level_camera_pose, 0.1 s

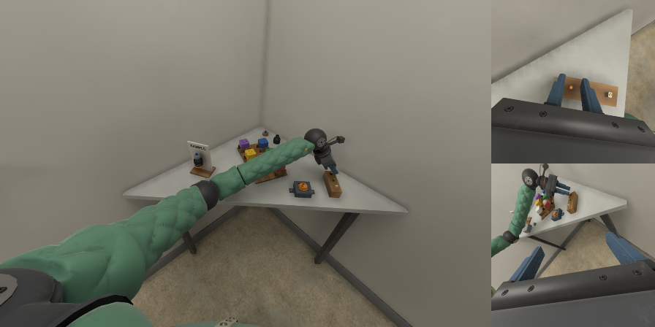R 605 419 162, -42 51 75, 88 44 19, 110. L 411 596 599, 62 79 -5, -8 0 -100, 28. Base. Camera 1526, 0 68 73, 100 1 0
R651605290458551575588544519110 L603649400562579495492500400028 B500500500

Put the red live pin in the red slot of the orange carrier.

L602650400562579495492500400028
